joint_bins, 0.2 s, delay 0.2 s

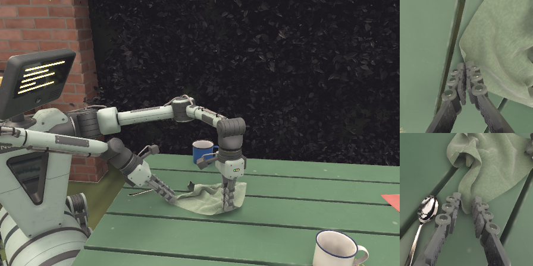R joints 116 -10 -109 98 -103 33 -124, 425 329 23, 26 62 -74, 93 -38 0, 22. L joints 105 60 -97 77 96 -97 -89, 593 425 37, 0 0 -100, -96 29 0, 2. Torso joints 154. Camera 1118 -103 553, -73 58 -36, 62 78 1

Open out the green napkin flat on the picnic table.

128 128 128 128 128 128 128 48 128 128 128 128 128 128 128 92 128
